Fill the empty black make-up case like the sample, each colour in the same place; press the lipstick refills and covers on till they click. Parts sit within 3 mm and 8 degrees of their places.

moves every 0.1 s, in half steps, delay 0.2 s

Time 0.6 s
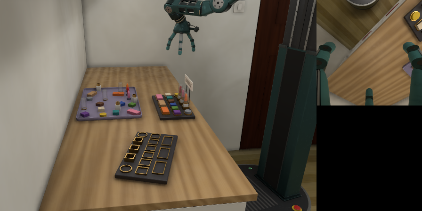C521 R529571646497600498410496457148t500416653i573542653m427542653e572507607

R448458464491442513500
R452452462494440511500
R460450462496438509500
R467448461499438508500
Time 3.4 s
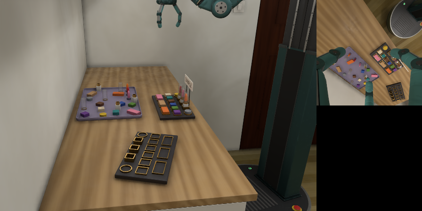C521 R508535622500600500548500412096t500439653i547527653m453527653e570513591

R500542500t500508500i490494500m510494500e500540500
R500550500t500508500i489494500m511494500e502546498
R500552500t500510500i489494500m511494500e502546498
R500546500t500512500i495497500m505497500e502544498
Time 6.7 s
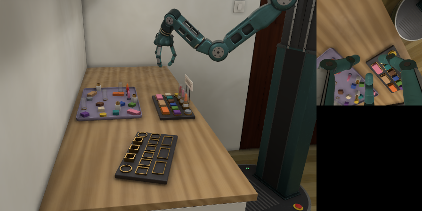C521 R505582608500600500556500417045t500469652i527515653m473515653e570560584

R500500498 B499500575
B499500574
B498500569
B499500562
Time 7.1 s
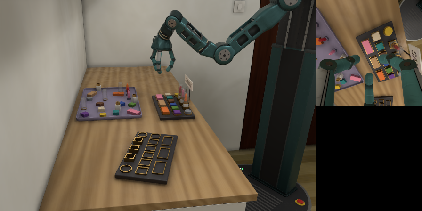C521 R503582577500600500573500431045t500469652i527515653m473515653e571560567

R502500502 B499500552
B499500540
R499502504 B499500525
B501500511
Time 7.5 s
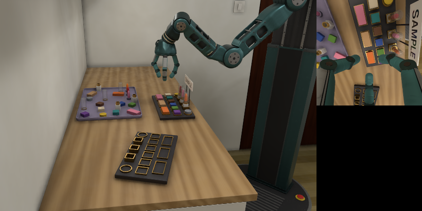C521 R507582550500600500584500446045t500469652i527515653m473515653e576560553

R497500504 B506500502
R498500502 B517500498
B531500498
B544500497
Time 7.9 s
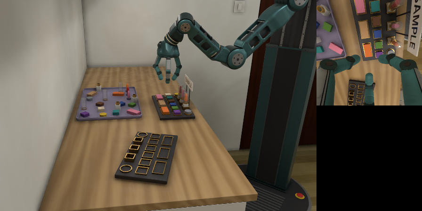C521 R508582543500600500587500450045t500469652i527515653m473515653e576560548

B553500497
B560500497
B563500497
B563500497
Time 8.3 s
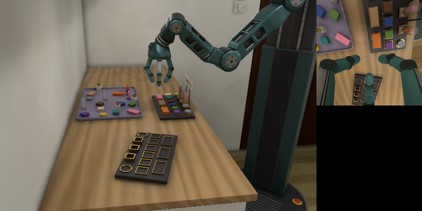C521 R498582531500600500586500450045t500469652i527515653m473515653e566560537

B561500497
B555500498
B547500498
B535500498
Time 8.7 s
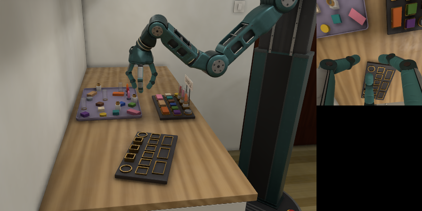C521 R481582511500600500586500449045t500469652i527515653m473515653e550560516

B523500499
B509500499
B501500492
B498500479
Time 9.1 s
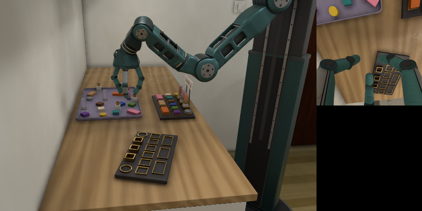C521 R470583498500600500586500448045t500469652i527515653m473515653e539560504

B499500464
R498502502 B500500450
B500500439
B500500431
